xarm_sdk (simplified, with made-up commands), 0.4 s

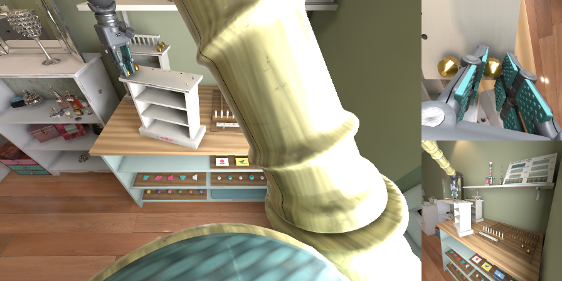R 843 -5 334, -1 0 -100, -52 85 0, 21. Base. Camera 123 -34 615, 63 -29 -73, -42 -91 0
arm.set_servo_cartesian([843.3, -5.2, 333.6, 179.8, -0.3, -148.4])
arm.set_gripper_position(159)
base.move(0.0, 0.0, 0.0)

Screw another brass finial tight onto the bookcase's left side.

arm.set_servo_cartesian([842.7, -4.9, 331.3, 179.9, -0.5, -142.5])
arm.set_gripper_position(252)
